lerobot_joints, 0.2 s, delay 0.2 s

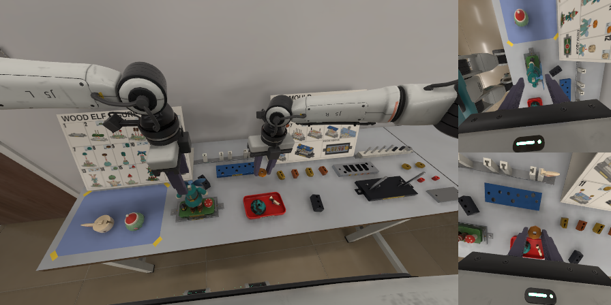R joints 96 35 -111 99 -88 72 -120, 466 -159 846, 1 0 -100, 5 -100 0, 37. L joints 108 32 -104 114 -77 80 -8, 387 100 950, 0 0 -100, 100 5 0, 57. Torso joints 349. Base. Head -5 48. Camera 149 -8 1316, 67 -6 -74, -9 -100 0
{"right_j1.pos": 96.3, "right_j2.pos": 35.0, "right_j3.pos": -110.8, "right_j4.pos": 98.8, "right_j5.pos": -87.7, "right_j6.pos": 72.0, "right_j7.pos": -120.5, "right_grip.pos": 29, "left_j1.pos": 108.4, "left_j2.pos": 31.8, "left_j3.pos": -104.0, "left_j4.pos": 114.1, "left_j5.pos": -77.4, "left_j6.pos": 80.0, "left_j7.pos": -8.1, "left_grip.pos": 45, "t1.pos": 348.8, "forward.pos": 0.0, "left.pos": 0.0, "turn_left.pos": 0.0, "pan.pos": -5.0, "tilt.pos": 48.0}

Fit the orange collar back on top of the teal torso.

{"right_j1.pos": 105.4, "right_j2.pos": 32.7, "right_j3.pos": -106.1, "right_j4.pos": 100.3, "right_j5.pos": -78.6, "right_j6.pos": 80.4, "right_j7.pos": -118.2, "right_grip.pos": 21, "left_j1.pos": 111.1, "left_j2.pos": 48.0, "left_j3.pos": -103.9, "left_j4.pos": 121.2, "left_j5.pos": -77.1, "left_j6.pos": 84.3, "left_j7.pos": -16.6, "left_grip.pos": 52, "t1.pos": 348.7, "forward.pos": 0.0, "left.pos": 0.0, "turn_left.pos": 0.0, "pan.pos": -5.0, "tilt.pos": 48.0}
